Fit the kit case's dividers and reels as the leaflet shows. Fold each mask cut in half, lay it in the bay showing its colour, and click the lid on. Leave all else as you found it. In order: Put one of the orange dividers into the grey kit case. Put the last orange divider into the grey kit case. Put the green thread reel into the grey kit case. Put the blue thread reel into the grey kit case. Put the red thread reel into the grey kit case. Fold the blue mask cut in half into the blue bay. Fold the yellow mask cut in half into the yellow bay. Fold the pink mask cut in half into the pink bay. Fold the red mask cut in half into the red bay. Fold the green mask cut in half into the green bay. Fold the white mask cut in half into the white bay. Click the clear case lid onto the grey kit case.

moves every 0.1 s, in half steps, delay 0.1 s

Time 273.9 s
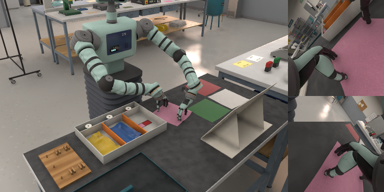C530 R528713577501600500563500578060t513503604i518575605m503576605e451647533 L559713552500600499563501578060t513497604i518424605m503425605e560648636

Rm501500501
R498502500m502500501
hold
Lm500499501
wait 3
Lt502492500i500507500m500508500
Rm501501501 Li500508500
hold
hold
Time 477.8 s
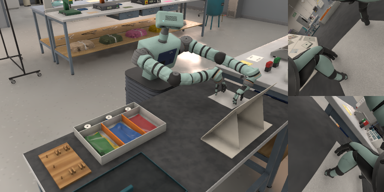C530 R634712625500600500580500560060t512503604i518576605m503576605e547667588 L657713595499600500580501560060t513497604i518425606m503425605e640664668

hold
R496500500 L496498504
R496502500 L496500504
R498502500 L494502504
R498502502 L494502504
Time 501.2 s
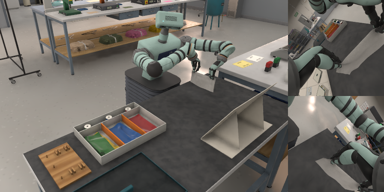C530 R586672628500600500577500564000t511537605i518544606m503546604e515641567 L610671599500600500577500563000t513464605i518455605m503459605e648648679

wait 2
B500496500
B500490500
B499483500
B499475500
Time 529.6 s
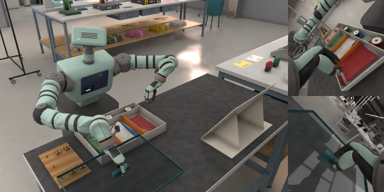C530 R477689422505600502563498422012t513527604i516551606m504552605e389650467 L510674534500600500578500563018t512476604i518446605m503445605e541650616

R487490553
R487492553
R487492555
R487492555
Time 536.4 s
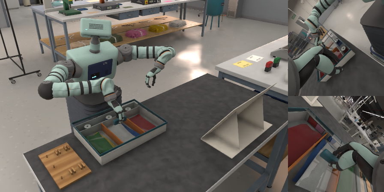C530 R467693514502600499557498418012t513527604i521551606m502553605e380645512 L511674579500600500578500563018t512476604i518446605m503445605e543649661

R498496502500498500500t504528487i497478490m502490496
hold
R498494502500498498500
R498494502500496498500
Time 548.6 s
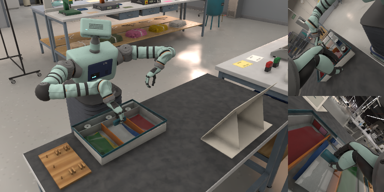C530 R467694514506600503565499424013t512526605i517551606m504552605e376647512 L511674579500600500578500563018t512476604i518446605m503445605e543650661

R498504502t503516495
R498502502i500488496
R498500502
hold
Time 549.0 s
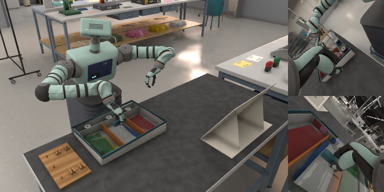C530 R467696514506600503566498425013t513526604i518551606m504552605e376648512 L511674579500600500578500563018t512476604i518446605m503445605e543649661

hold
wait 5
R498500502500502502500
hold
R500500502500504500500
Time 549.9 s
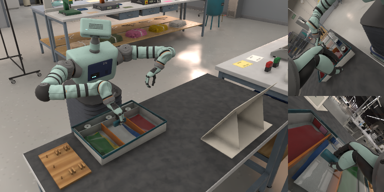C530 R467696514505600503565499424013t513526604i519551606m504552605e376648512 L511674579500600500578500563018t512476604i518446605m503445605e543650661

hold
R498502502500502500500
R498502502500502500500
hold
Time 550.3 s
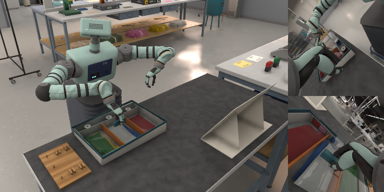C530 R467696514505600502563498423013t513526605i519551606m504552605e377648512 L511674580500600500578500563018t512476604i518446605m503445605e543650661

Rt504516495m500497500
hold
hold
R498500502
hold
hold
R498498502
hold
R498498502500502500500
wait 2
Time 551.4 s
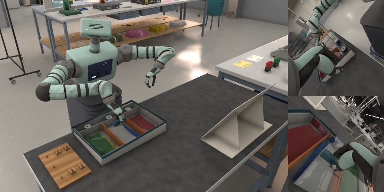C530 R467695514505600502563498422013t513526605i519551606m504552605e377648512 L511674579500600500578500563018t512476604i518446605m503445605e543650661

hold
hold
Rt504517494m500496498
hold
hold
hold
R500496502
hold
hold
R498494502
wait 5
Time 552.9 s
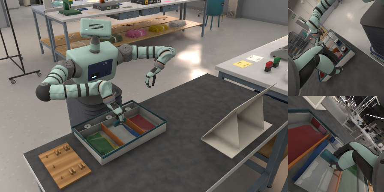C530 R467695514505600502563498422013t513526604i519551606m504552605e377648512 L511674579500600500578500563018t512476604i518446605m503445605e543649661

hold
hold
hold
R498494502500502500500
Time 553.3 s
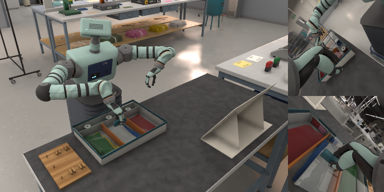C530 R467695514505600502563498422013t514526604i519551606m504552605e377647512 L511674579500600500578500563018t512476604i518446605m503445605e543649661

R498494502500504500500
hold
R500496502500502500500
R498496502500504500500
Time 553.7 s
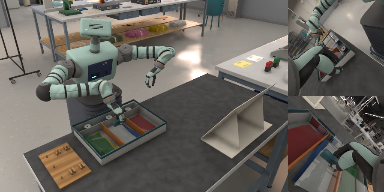C530 R467695514505600502561499421013t514526604i519551606m504552605e377647512 L511674579500600500578500563018t512476604i518446605m503445605e543649661

hold
R498494502
hold
hold
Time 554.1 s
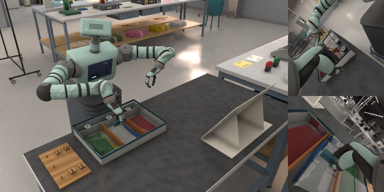C530 R467695514505600502560499420013t514526604i519551606m504552605e378647512 L511674579500600500578500563018t512476604i518446605m503445605e543649661

hold
R498496502
R498498502
R498500502
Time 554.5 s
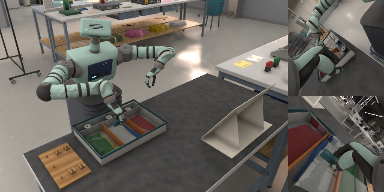C530 R467695514505600502560499420013t514526604i519551606m504552605e378647512 L511674579500600500578500563018t512476604i518446605m503445605e543649661

R498500502
R498500502500502500500
R498502500
hold
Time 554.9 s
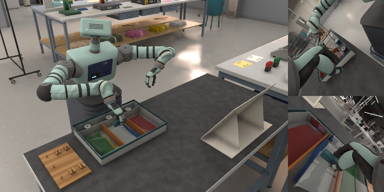C530 R467696514505600502560499420013t514526604i519551606m504552605e378648512 L511674580500600500578500563018t512476604i518446605m503445605e543649661

hold
R498500500
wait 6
R496498502
hold
R496498502
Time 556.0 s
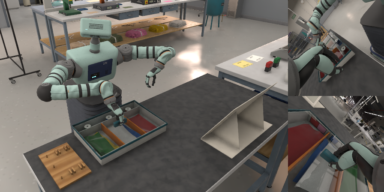C530 R467697514505600502559499420013t514526604i519551606m504553605e378648512 L511674580500600500578500563018t512476604i518446605m503445605e543650661

hold
R496498504
R496500504
hold
R496502502
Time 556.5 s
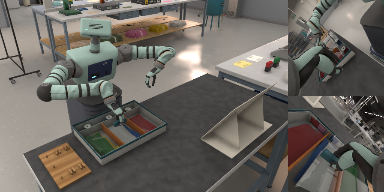C530 R467697514505600502559498420013t514526604i519551606m504553605e378648512 L511674579500600500578500563018t512476604i518446605m503445605e543649661

R496504502
hold
Rt504515495i498486495
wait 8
R496500502
hold
R496498502
R494498504
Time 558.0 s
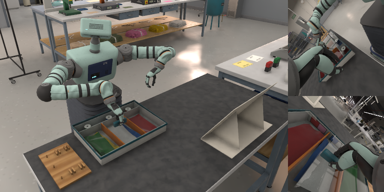C530 R467697514505600502560499420013t514527604i518551606m504553605e378648512 L511674580500600500578500563018t512476604i518446605m503445605e543650661

hold
R496498502
R496498502
R496498502
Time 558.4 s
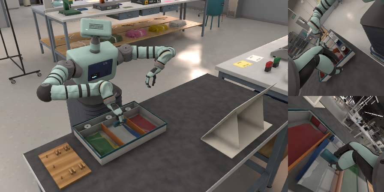C530 R467697515505600502560499420013t514526604i518551606m504553605e378648512 L511674579500600500578500563018t512476604i518446605m503445605e543650661

R496500502
hold
R496500500
R496502500
hold
hold
Rt502516495
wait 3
R496504500t504523491i499482493m500493498
R496510500t504529486i499478490m500490496
R496514500t504530486i498477490
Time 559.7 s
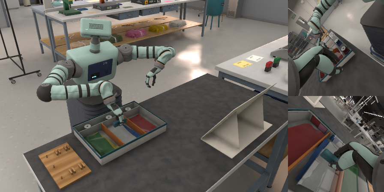C530 R467698515506600502560498420013t514526604i518551606m504553605e378649512 L511674580500600500578500563018t512476604i518446605m503445605e543650661

R496514498
R496514498
R496516500
R496518500t502529486
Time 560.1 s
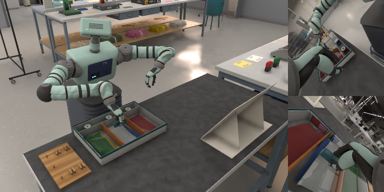C530 R467698515506600502559498420012t514527604i520551606m504552605e378649512 L511674580500600500578500563018t512476604i518446605m503445605e543650661

R498520500
hold
hold
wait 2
R496520500
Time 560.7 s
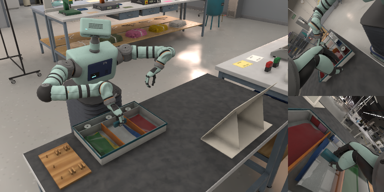C530 R467698515506600502559498419012t514527604i520550606m504552604e378650512 L511674580500600500578500563018t512476604i518446605m503445605e543650661

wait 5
R496518500
R496516500
R496514500
R496512500
R496508500
R496506500
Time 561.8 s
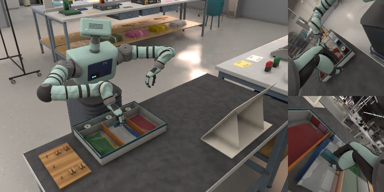C530 R467698515506600502559498419012t514527604i520550606m504552604e378649512 L511674580500600500578500563018t512476604i518446605m503445605e543650661

R496506500
R496504500
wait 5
R496502500
R496500500
R496498500
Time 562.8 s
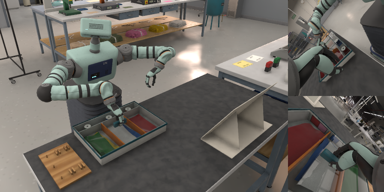C530 R467698515506600502559498419012t514527604i520551606m504552605e378649512 L511674580500600500578500563018t512476604i518446605m503445605e543650661

R496496500
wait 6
R498494500
hold
R496492500
hold
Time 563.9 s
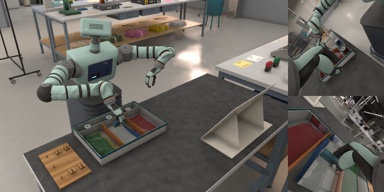C530 R467698515505600502559499419012t514526604i520550606m504552605e378649512 L511674579500600500578500563018t512476604i518446605m503445605e543649661

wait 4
R496498500t501516495i498489496m500495498
R496500500t501500500i500499500m500499500
Rt500499500i500501500m500501500
Rt500499500i500501500m500502500
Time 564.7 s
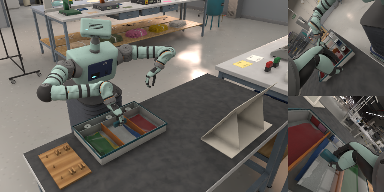C530 R467698515505600502559499419014t514525604i520552607m504553605e378649512 L511674580500600500578500563018t512476604i518446605m503445605e543649661

R498500502t499498500i500502500m500502500
Rt499498500i500502500m500503500
Rt499492500i500511499m500508500
Rt499489500i498514499m500512500
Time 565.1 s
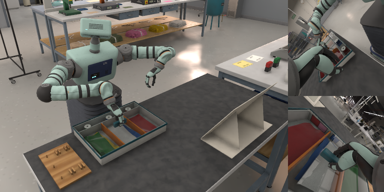C530 R467698515505600502559499419019t514523604i520554607m504556605e378649512 L511674579500600500578500563018t512476604i518446605m503445605e543650661

Ri498511499m499509500
Rt500495500i498505499
Rt500498500
hold
hold
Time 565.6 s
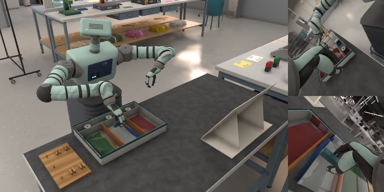C530 R467698515505600502559499420040t513513605i518566605m503566605e378649512 L511674579500600500578500563018t512476604i518446605m503445605e543650661

hold
R498488500t500497500i500502500m500502500 L498496504t500504500i500496500m500496500
R498478500t500492500i500508500m500508500 L498494506t500510500i500491500m500491500
R498468502t500487500i500513500m500513500 L498490506t500515500i500485500m500486500
R498460504t500483500i500516500m500517500 L496488508t500518500i500483500m500484500
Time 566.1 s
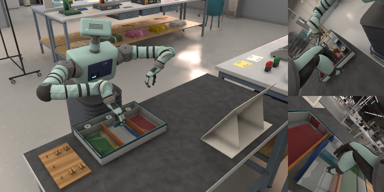C530 R467695515505600502559499420049t513509605i518570605m503570605e378648512 L511674580500600500578500563028t512481604i518440605m503440605e543649662

R494450504t500483499i500516500m500517500 L497488512t500519500i500482500m500482500
R486446505t500488498 L497486512t501518500i500482500m500481500
R475448510498496502500i500506499 L497484512t501515499i500485499m500483500
R463454512498494502500 L497484512t500511499
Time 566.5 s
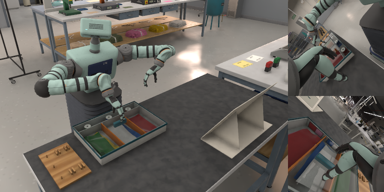C530 R465685515505600502560499420081t513491604i518587604m503588606e376642512 L511671582500600500578500563072t513503605i518418605m503418606e543648663

R457458515500492502500 L497484512t500506499i500495499
R455460517500492504500 L497484512
R455460517498494504500 L497484512i500499500
R453460517498494504500 L499484514
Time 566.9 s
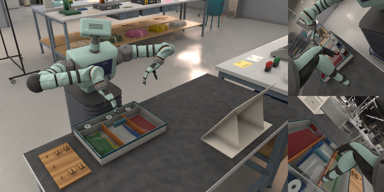C530 R455676518503600501564499423081t513489603i518589604m503589606e368636514 L510668585500600500578500563081t513511603i518410604m503411605e543646665

R453460517500492504500 L499484514
R455460515500492502500 L497484512
R461466514500494502500 L497486510
R469472512500496504500 L499488510
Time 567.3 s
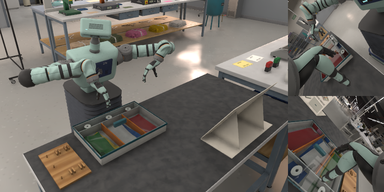C530 R445668521502600500568499427081t513489603i518589604m503589606e357631517 L510665587500600500578500563081t513510603i518411604m503411605e542644667

R477478509498496504500 L498492508
R482482507 L498494506
hold
R496496502
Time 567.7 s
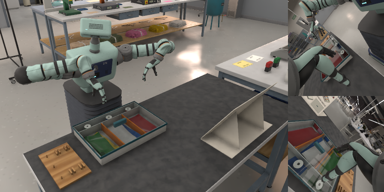C530 R441664523500600499570499429081t513489603i518589604m503589606e352629520 L510664588500600500578500563081t513510603i518411604m503411605e542643669

hold
hold
hold
hold
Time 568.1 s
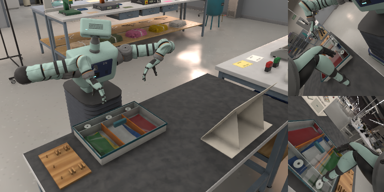C530 R441664523500600499570500429081t513489603i518589604m503589606e352629520 L510664588500600500578500563081t513510603i518411604m503411605e542643669

hold
hold
hold
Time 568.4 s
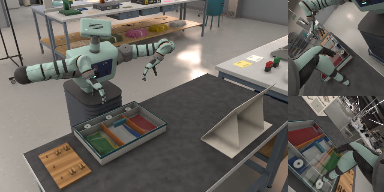C530 R441664523500600499570500429081t513489603i518589604m503589606e352629520 L510664588500600500578500563081t513510603i518411604m503411605e542643669

hold
hold
hold
hold
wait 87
done
